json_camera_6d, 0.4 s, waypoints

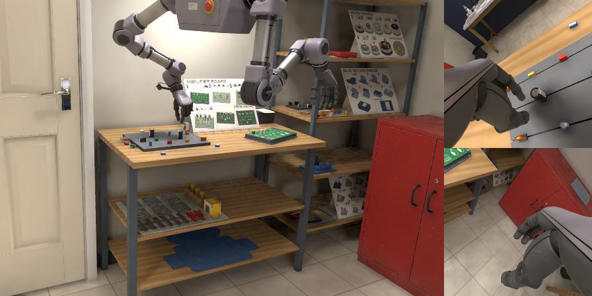R 386 -180 1749, -17 98 9, 68 5 73, 60, tips 15 9 125, 24 84 126, 5 84 125, -14 85 122, -36 84 110. L -202 -140 2144, -6 93 36, -67 -31 68, 9, tips 15 -30 124, 22 -63 126, 5 -44 74, -11 -40 66, -27 -37 59. Base. Camera 564, 6 -96 -27
{"right": {"position": [0.386, -0.180, 1.749], "rotation": [-0.713, -0.181, 0.677, 0.681, 0.051, 0.731], "gripper": 0.060, "thumb": [0.015, 0.009, 0.125], "index": [0.024, 0.084, 0.126], "middle": [0.005, 0.084, 0.125], "ring": [-0.014, 0.085, 0.122], "little": [-0.036, 0.084, 0.110]}, "left": {"position": [-0.202, -0.140, 2.144], "rotation": [-0.742, 0.195, -0.641, -0.667, -0.308, 0.679], "gripper": 0.009, "thumb": [0.015, -0.030, 0.124], "index": [0.022, -0.063, 0.126], "middle": [0.005, -0.044, 0.074], "ring": [-0.011, -0.040, 0.066], "little": [-0.027, -0.037, 0.059]}, "base": [0.000, 0.000, 0.000]}

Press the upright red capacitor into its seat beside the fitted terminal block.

{"right": {"position": [0.386, -0.180, 1.750], "rotation": [-0.713, -0.180, 0.678, 0.682, 0.049, 0.730], "gripper": 0.060, "thumb": [0.015, 0.009, 0.125], "index": [0.024, 0.084, 0.126], "middle": [0.005, 0.084, 0.125], "ring": [-0.015, 0.086, 0.122], "little": [-0.036, 0.084, 0.110]}, "left": {"position": [-0.225, -0.149, 2.092], "rotation": [-0.818, 0.113, -0.565, -0.573, -0.256, 0.778], "gripper": 0.008, "thumb": [0.015, -0.030, 0.124], "index": [0.021, -0.062, 0.126], "middle": [0.005, -0.044, 0.074], "ring": [-0.011, -0.040, 0.066], "little": [-0.027, -0.038, 0.059]}, "base": [0.000, 0.000, 0.000]}
